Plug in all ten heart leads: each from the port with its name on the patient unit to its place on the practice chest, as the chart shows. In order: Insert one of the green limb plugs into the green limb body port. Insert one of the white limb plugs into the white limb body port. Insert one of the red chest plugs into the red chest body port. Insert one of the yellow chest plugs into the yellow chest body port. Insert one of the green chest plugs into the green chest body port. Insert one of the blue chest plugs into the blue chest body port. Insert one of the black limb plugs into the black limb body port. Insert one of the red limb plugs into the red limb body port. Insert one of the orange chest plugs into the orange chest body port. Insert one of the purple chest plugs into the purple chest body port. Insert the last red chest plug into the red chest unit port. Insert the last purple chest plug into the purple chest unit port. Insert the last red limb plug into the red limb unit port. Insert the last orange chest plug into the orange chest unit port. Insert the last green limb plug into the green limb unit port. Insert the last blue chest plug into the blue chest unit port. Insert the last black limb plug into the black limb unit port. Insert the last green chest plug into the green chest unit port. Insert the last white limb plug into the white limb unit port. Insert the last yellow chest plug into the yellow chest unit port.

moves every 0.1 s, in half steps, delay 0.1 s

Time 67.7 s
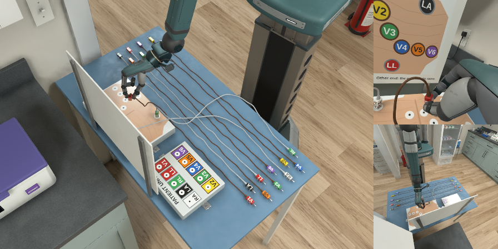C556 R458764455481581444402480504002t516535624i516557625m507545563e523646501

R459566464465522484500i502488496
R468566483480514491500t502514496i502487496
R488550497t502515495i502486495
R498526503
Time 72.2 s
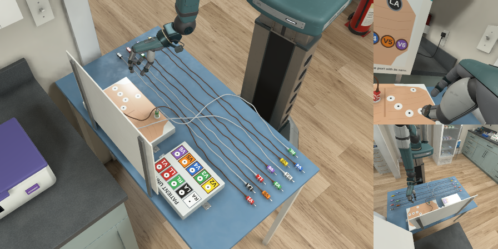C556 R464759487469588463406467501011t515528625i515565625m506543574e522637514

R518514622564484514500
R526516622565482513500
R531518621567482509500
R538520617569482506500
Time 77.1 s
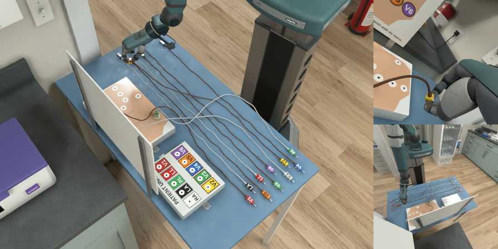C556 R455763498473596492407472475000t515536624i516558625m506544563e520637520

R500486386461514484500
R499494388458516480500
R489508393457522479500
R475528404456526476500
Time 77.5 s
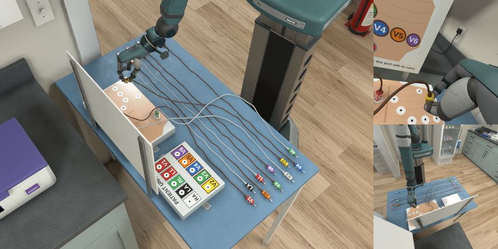C556 R455760473483592466402480494000t515536624i516558625m506544563e523638510

R463554434462528478500
R459572467471524483500
R474568489483514493500
R490552501
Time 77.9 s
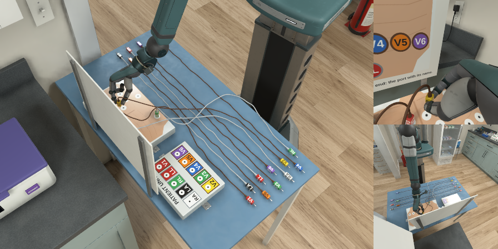C556 R448771457488582444401497516000t515536624i516558625m506544563e519652502

R498526503
R500508504
hold
R499500502500500500500
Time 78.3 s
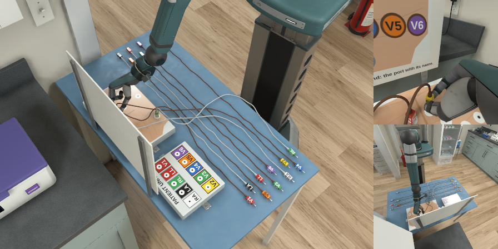C556 R447778456487581442402498519000t515536624i516558625m506544563e517659502

hold
R500504500498502499500
R501506503496504500500
R499508502t503516495m500501500
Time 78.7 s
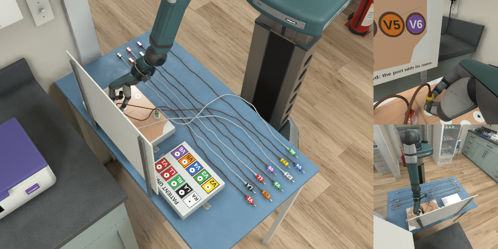C556 R447778456487580442402498520000t515536624i516558625m506544563e517659502

R500508500500500500500
R500508500
R502508501
hold
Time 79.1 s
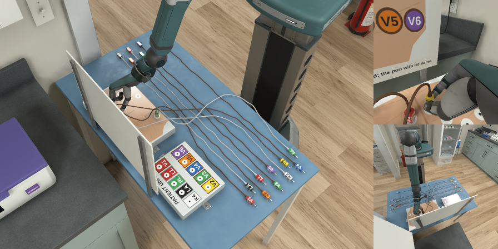C556 R447780456487580441402498520001t516536624i516558625m506545563e517661501

hold
hold
R500502500t504525489i505474488m500500501
R500506500t506535481i507465480
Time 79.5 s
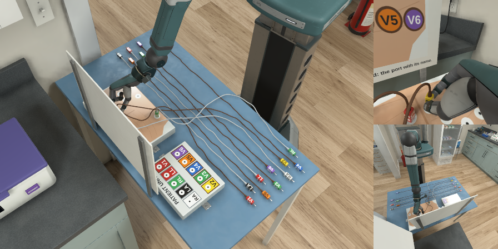C556 R447780457487580441402498520000t516536624i516558625m506545563e517661501

R500510500501498503500t506536480i508465479
R503512499i508464479
R503514499m500500499
R503516499
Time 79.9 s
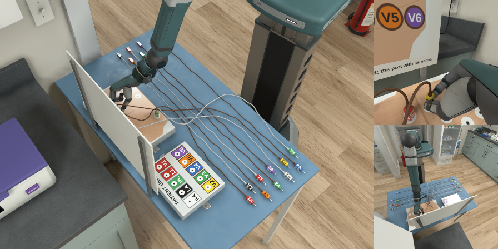C556 R447781457486580441402497519000t517537623i516558625m506545563e516662501

R504516500
R503518499
R503522499
R504522498t503534482
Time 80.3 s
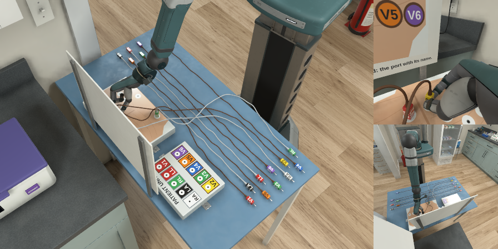C556 R447782457485579441402496519000t518538623i516558625m506545563e516664501

R502518497
hold
hold
R504508498t500518493i504480492
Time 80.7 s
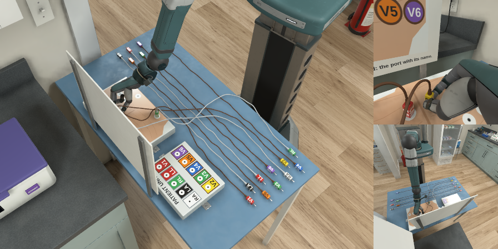C556 R447783457485579441402496519000t518538623i516558625m506545562e516665501

R504500498t500499500i500499500
Rt500498500i499502500
R502498497t500496500i497503499
Rt500496500i499503499
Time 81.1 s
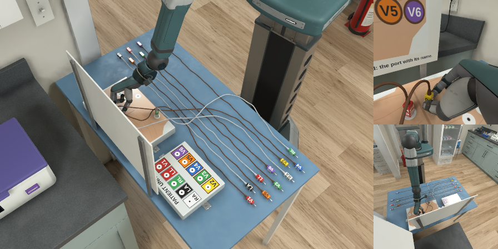C556 R447783457486580441402497519002t518536623i516562626m506545562e516664501

R500494500
R503478511i499501500
R508456521500502500500t500498500i499500500m500500501
R520430528500502500500t498498500m500500502
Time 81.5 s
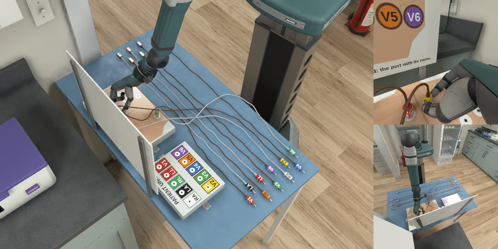C556 R448780458486580442402497520007t518532624i516564625m506545562e516662502

R534412534502502501500m500499507
R541410545510496506500t498498501m500499505
R542418559522488510500t498497501i500501500m500499508
R534446576537478515500
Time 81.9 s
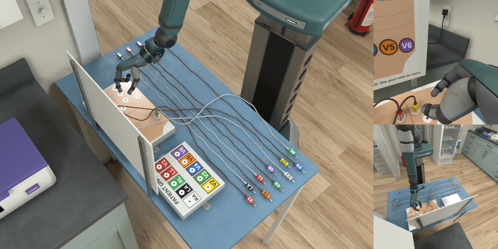C556 R455762467484582446402492518009t516530624i515564625m507544568e521643507

R525478587549472520500m500500505
R518498587554468523500
R516510586555468521500m500500502
R517514585556468519500
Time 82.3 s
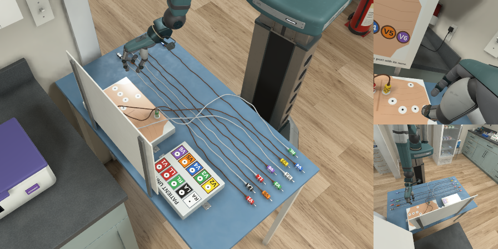C556 R460757487478594474404475491011t515528624i515565625m507543573e525632515

R519518581556468519500
R522520580557468517500
R524524577556468515500
R525528575556468515500
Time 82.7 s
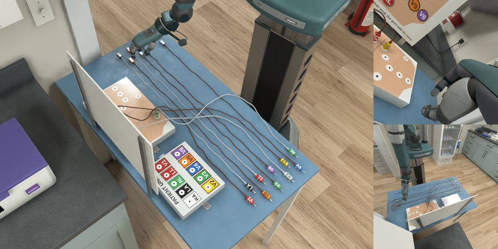C556 R465762508465593512415475453011t515528625i515565625m507543574e522633522

R522534576556470515500
R519550578558470511500
R511566576557472510500
R495580564546478509500
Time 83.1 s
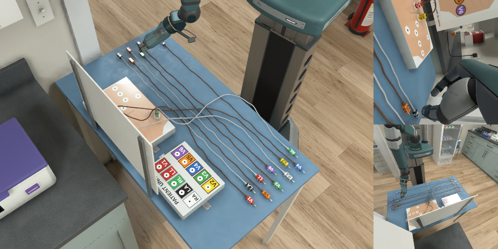C556 R468770523453580537429490430011t515528625i515565625m507543574e518639526

R479586551534486506500
R479574536521492503500
R486552524513496501500
R493526512507498500500
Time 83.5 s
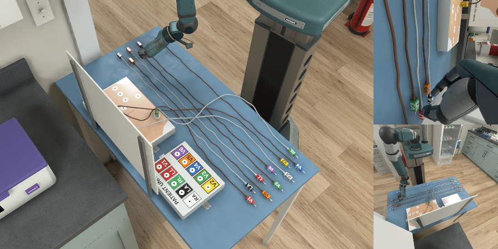C556 R464788534445567550437505423011t515528625i515565625m507543574e509659532

hold
hold
hold
R497510505t500503499i500498500
R495520509500502500500t501508498i501494499m500501498
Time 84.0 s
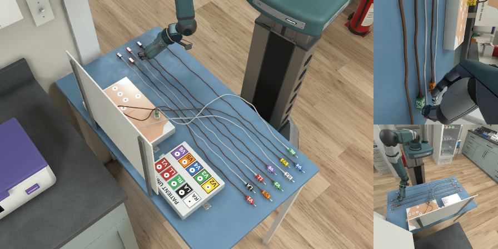C556 R464789535445567550437506423011t515528625i515565625m507543574e508660532

R495522509t500503500i500498500m500501500
R494516506499502502500t500507498i501494498m500500498
R496508502t499501501i500498501m500500501
R499504502t499500500i500499500
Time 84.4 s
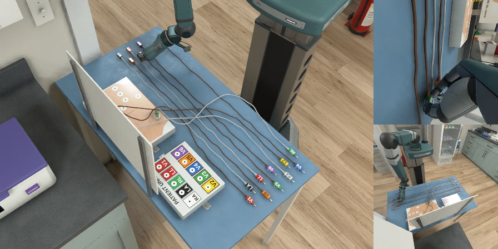C556 R463793536446567551436506424003t516534623i516561624m507544573e507665533

Rt501505499i501494499m500500499
Rt501512496i502487495m500500497
Rt502515495i502486495
Rt501515495i502485495m500500497
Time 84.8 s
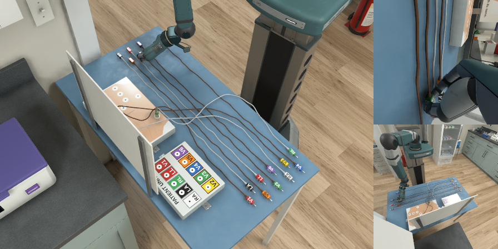C556 R462793537446567551435506424001t515535623i516559625m507544572e507665533

Rt502515495m500500497
Rm500500497
Rm500500497
Rm500500497
R500496500
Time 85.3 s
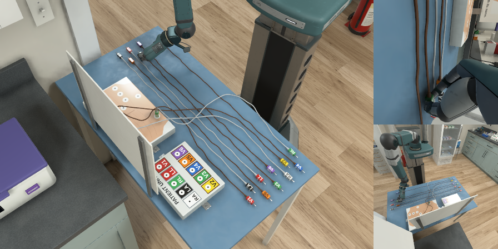C556 R463793537446567551435506424001t515535623i516558625m507544568e507665533

R503478499497502498500m500500497
R504454493492504498500
R503428483484508500500
R501410470472514500500m500501498
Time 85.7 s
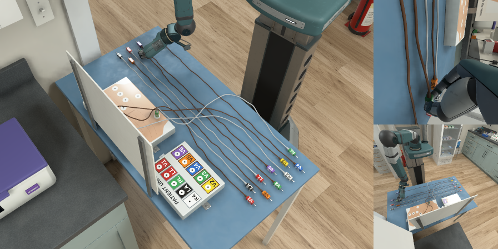C556 R463788536447569550434504425000t515536623i516558625m507544565e508660533

R493418445458520496500
R483436423446524494500
R481452410440528492500
R484464405438528491500
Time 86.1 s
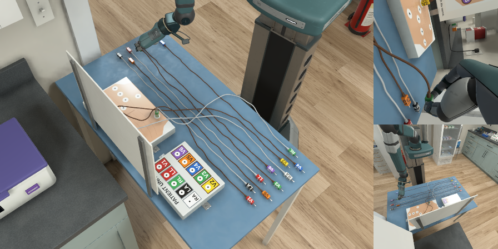C556 R462772524455583534424485437001t515536623i516558625m507545563e515643528

R488470402439526489500
R490474399438526487500
R495476399439526485500
R499478400440526483500
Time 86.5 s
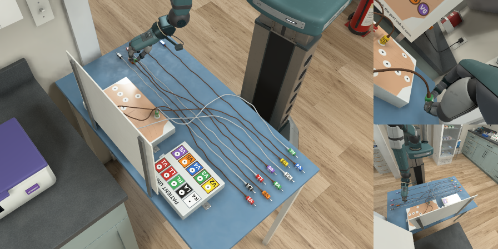C556 R459765502467594500412469465001t515536623i516558625m507545563e520638520

R501482401439526481500
R497490403439526481500
R486504410442528480500
R473520424445530479500
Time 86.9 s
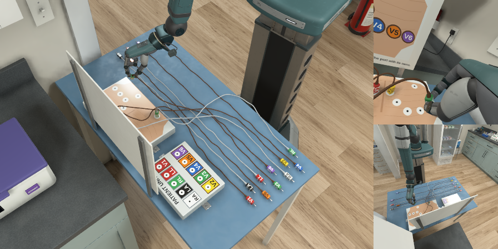C556 R459761479476590463404474498001t515535623i516558625m507545563e522638511

R460546446453528481500
R454568468466522487500
R468566488482514492500
R488550500
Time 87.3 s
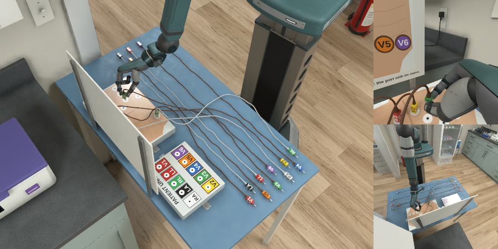C556 R451772465478575438403492525001t515535623i516558625m507545563e517655505

R500526504
R500508504501500503500
hold
hold
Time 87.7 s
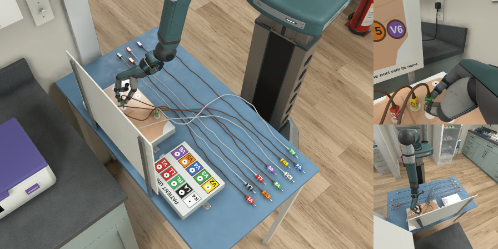C556 R450777465478575437404493526001t515535623i516558625m507545563e516659505

hold
hold
R502502501
R502506501499502497500
R503508499498502496500
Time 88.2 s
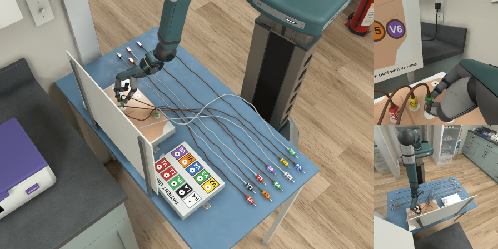C556 R450777465477575437404492526001t515535623i516558625m507545563e516659505

R501510498
R500510500
R500508500
hold
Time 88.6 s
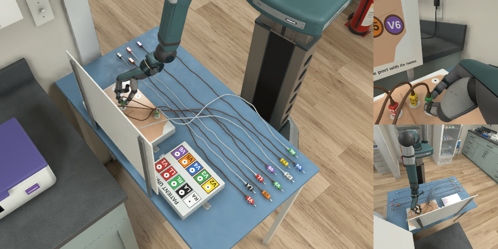C556 R450779465478574437404494527001t515536623i516558625m507545563e515661504

hold
Rt503516494i503485494
R500504500t504527488i505474487m500500501
R500506500t505535482i507467481
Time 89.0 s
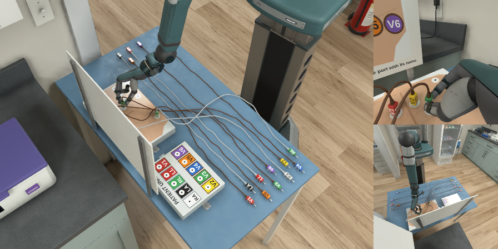C556 R450780465478574437404494527001t515536623i516558625m507545563e515661504

R500508500i507467480
R502512501t505536481i507466480
R502514501m500500499
R501514498
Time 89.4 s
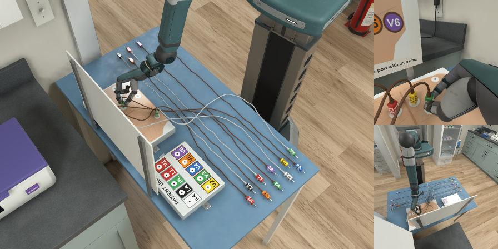C556 R450781465478574437404494527000t515537623i516557624m507545563e515662504

R503516499
R503520499
R503522499
R503522499
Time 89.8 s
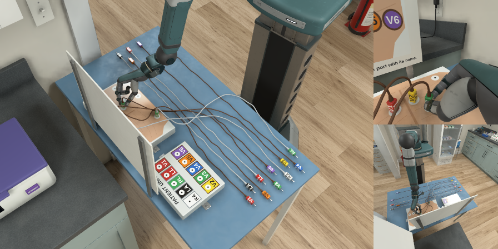C556 R450782465477574437404494527000t516537623i516558624m507545563e515664504

R503516499
hold
hold
R503506499t502524490i505476489
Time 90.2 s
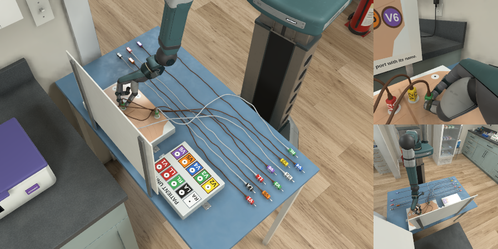C556 R450783465477574437404493527000t517537623i516558624m507545563e514664504

R503500499t500506498i501494498
R503498499t500498500i500501500
Rt500496500i500503500
hold
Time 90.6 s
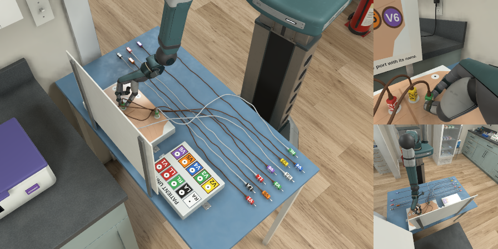C556 R451782465478574437404494527002t516536623i516561625m507545563e515663504

R502496501
R505478512500502500500
R512456523
R528428531500504500500i500499499
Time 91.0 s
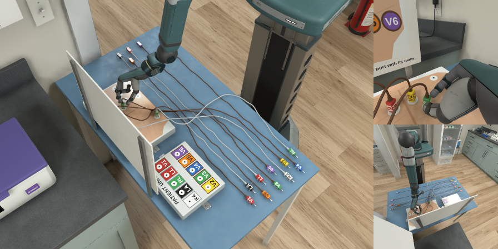C556 R452778468477574437404494528006t516533623i516562625m507545562e515658506

R541408536502502501500t500498501m500500502
R549410550513496505500t499497501i499501501m499499507
R550424569526490511500t499496501i499503501m499500506
R545452589542484515500m500497506
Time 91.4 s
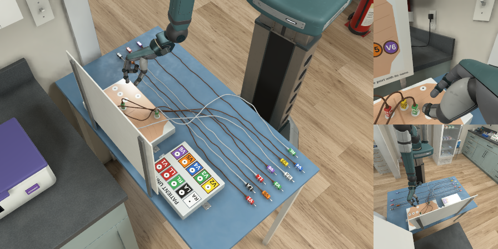C556 R461761477476578442404489526007t516531624i515563625m507544566e520642510

R538480604554478518500m500498504
R536500605561476519500i500501500m500499504
R535512602563474519500
R538516597563474516500
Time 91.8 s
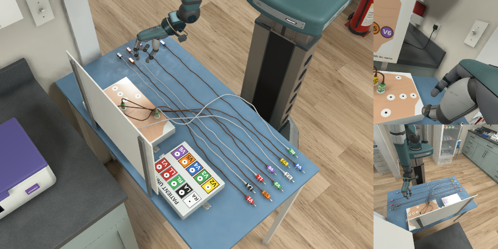C556 R470758503469592477405468497010t515529624i515565625m506542572e523632522

R542518594565474513500m500501502
R545518589564474510500
R549520587564474510500
R549524582564474510500
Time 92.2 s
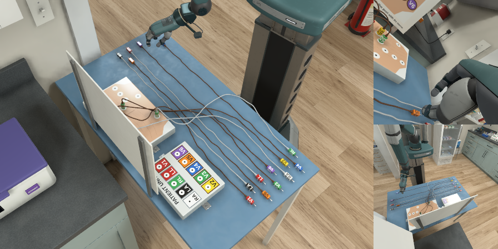C556 R480762524461591515412469463011t515529624i515565625m506543574e520634530

R549532578564474505500
R543546577565474504500
R533562573563476503500
R509582563553482501500
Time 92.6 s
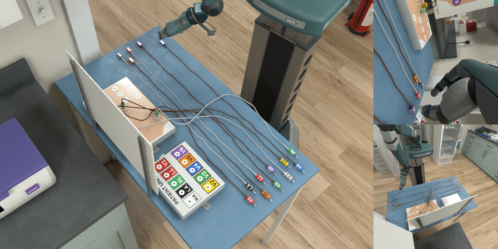C556 R488769540453577544422487439011t515529624i515565625m506543574e515642536

R487592553539488500500
R481578540526492499500
R485554526517496499500
R492528514
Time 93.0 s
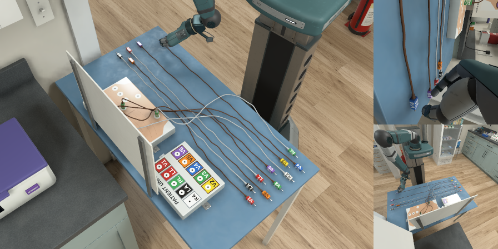C556 R485786551448563558428505431011t515529624i515565625m506543574e508662543

hold
R500500500500500500500
hold
R500502500t500501500i500499500
R497512505500502500500
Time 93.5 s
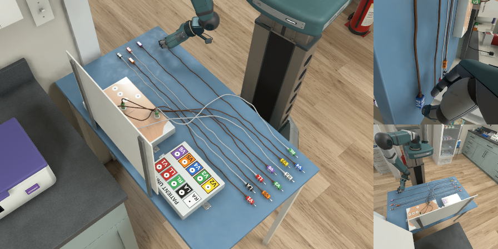C556 R485789552448561559428506430011t515529624i515565625m506543574e507666544

R492520509
R492520509500502500500t500505499i501495499
R496516507t500504500i501495500
R498508503t500503499i500496499
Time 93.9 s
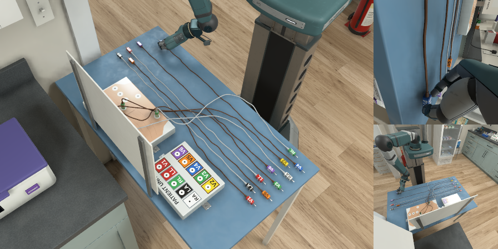C556 R484793553449561560427506432007t515531624i516563625m506543574e506669545

R499504502t501507498i501493498m500500497
R500502500t500499500i500499500m500500501
Rt500506499i501494499m500500499
Rt501512496i502488496m500500497
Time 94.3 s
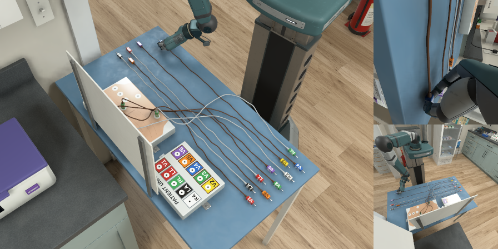C556 R483793554449561560427506432003t516534624i516560625m507543573e506671545

Rt501516495i502484494m500500497
Rm500500497
Rt502515495i503485494m500500497
Ri503485494
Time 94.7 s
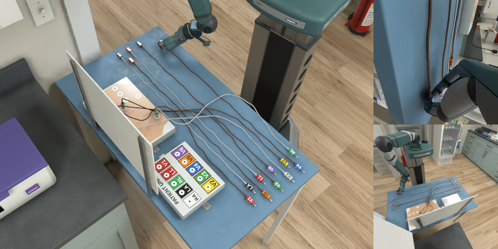C556 R483793554449561560427506432000t515535623i516558625m507544570e506671545

Rm500500497
R500496500498500499500
R502476497496502500500m500500497
R502450492490504501500
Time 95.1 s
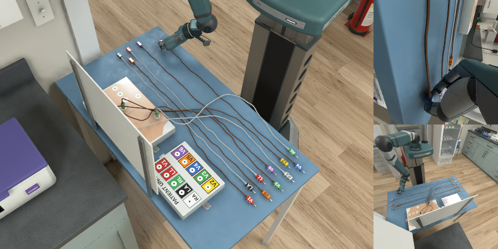C556 R483791553449562560427505432000t515536623i517558625m507544566e507668545

R497424482481508500500
R489408468469512501500m500501498
R470416445454518499500
R452436420443520499500
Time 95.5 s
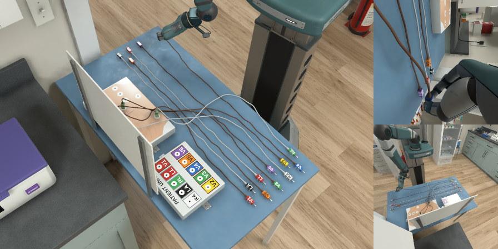C556 R482776548453572551422494438001t515535623i517558625m507544564e510653543

R447454406438522496500
R448464400437522493500
R454470394438522491500
R460472391441522490500
